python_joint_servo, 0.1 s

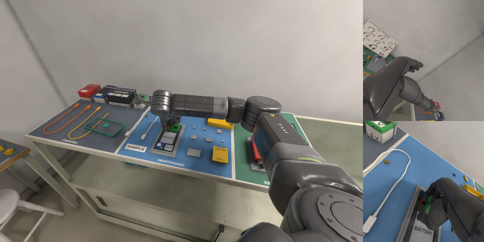R joints 78 45 -80 99 46 -95 103, 538 -259 15, 6 8 -99, 65 -76 -3, 2, tips 17 33 107, 19 56 108, 6 45 64, -10 43 57, -22 41 52. L joints 32 43 36 130 52 -83 94, 412 406 376, 80 -59 -1, -59 -80 -4, 96, tips 15 12 123, 21 -106 124, 4 -106 125, -13 -107 122, -28 -104 102. Torso joints 377. Base. Head -32 39. Camera 66 -44 469, 66 -41 -63, -52 -85 0
right.servo_j([1.368, 0.781, -1.403, 1.736, 0.806, -1.663, 1.791])
right.gripper.move(0.002)
right.move_thumb(0.017, 0.033, 0.107)
right.move_index(0.019, 0.056, 0.108)
right.move_middle(0.006, 0.045, 0.064)
right.move_ring(-0.010, 0.043, 0.057)
right.move_little(-0.022, 0.041, 0.052)
left.servo_j([0.566, 0.748, 0.630, 2.271, 0.910, -1.443, 1.642])
left.gripper.move(0.096)
left.move_thumb(0.015, 0.012, 0.123)
left.move_index(0.021, -0.106, 0.124)
left.move_middle(0.004, -0.106, 0.125)
left.move_ring(-0.013, -0.107, 0.122)
left.move_little(-0.028, -0.104, 0.102)
torso.move(0.377)
base.move(0.000, 0.000, 0.000)
head.move(-0.551, 0.675)

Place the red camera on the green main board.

right.servo_j([1.350, 0.776, -1.408, 1.728, 0.794, -1.654, 1.801])
right.gripper.move(0.000)
right.move_thumb(0.016, 0.035, 0.106)
right.move_index(0.019, 0.051, 0.105)
right.move_little(-0.021, 0.040, 0.053)
left.servo_j([0.567, 0.748, 0.628, 2.271, 0.909, -1.442, 1.642])
head.move(-0.550, 0.675)
